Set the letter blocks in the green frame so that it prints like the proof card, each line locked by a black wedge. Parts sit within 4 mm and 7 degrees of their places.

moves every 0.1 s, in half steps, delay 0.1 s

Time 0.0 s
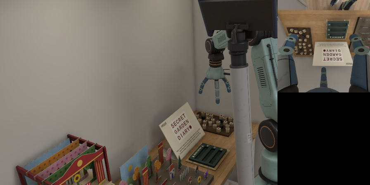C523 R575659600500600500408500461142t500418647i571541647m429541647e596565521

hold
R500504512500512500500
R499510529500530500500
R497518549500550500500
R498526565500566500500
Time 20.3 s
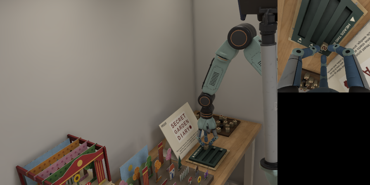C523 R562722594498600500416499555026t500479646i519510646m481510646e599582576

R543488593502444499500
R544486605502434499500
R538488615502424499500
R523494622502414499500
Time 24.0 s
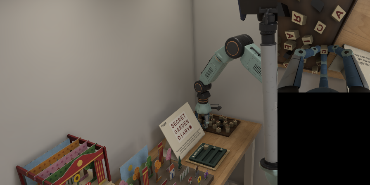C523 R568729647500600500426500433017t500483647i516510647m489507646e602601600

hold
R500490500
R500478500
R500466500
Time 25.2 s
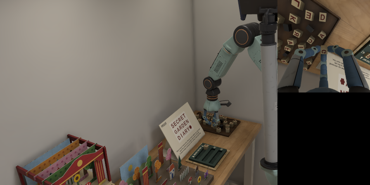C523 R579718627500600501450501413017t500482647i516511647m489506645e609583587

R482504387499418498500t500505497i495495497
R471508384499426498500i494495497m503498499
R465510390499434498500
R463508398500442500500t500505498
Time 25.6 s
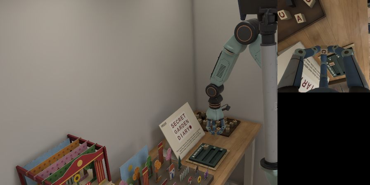C523 R574719603501600501507501400017t500483646i515511647m489506646e604579577

R466508411500452500500
R474506436497468499500
R482504459497480499500i495495498m502499499
R490502480498490501500t500504499i496495498
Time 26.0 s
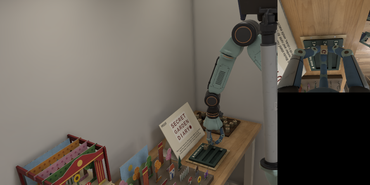C523 R568721586501600502537501407017t500483646i515511647m489506646e600579571

R495500491
hold
hold
hold
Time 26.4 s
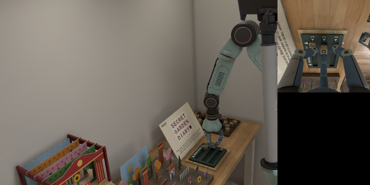C523 R567721585501600501540501408017t500482647i516510647m489506646e599579570

hold
hold
R501510502502498499500
R503518501503496498500
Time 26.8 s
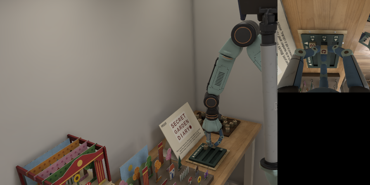C523 R567722585501600502541501409017t500482647i516510647m489506646e599579570

R502518499
R500514500
R500512500
R501512502
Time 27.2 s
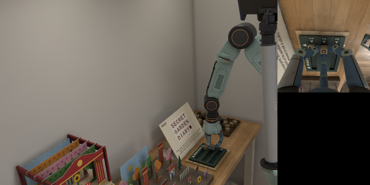C523 R567725585501600502542502409017t500482647i516510647m489506646e596581571

R501512502
R501510502
R501506502
R502504503
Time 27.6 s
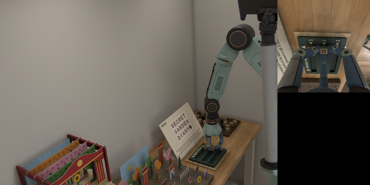C523 R567727585501600502542502409017t500482647i516510647m489506646e595583572

hold
hold
Rt500503498i497496498m502499499
Rt500501500i499499500m501500500
Rt500499500i501501500m499501500
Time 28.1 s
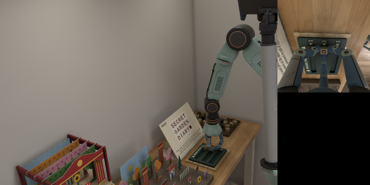C523 R567727585501600502542502409017t500482647i516510647m489506646e595583573

Rt500497500i503502500m497502500
Rt500496500i504502500m496502500
hold
hold
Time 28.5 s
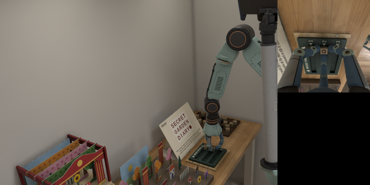C523 R567727585501600502542502409023t500479647i518512647m486508646e595583573

hold
R500498500t500498500
R500482500i501500500
R499466503500504500500t500498500i500499500
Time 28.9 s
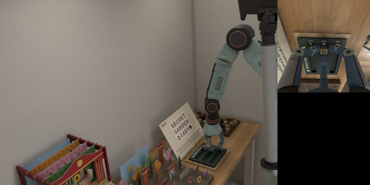C523 R567727585501600503542502409026t500478647i519513647m484509646e596582572

R506470517500520500500m497502500
R514484534501538502500t500501500i499499500
R522490555499558503500
R526488569499572503500i500499500
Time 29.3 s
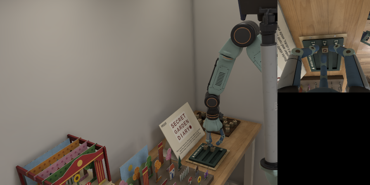C523 R569721590501600503523502403028t500477647i519512647m482510646e601579574

R529486578498582501500
R531488580498586501500
R532492582500588500500
R532496582500590500500
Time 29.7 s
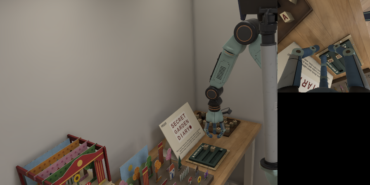C523 R576719607500600501461501408028t500478647i519511647m482511646e608580581

R531500580501588502500
R531504580500586500500
R530506575500582500500
R527504566500572500500
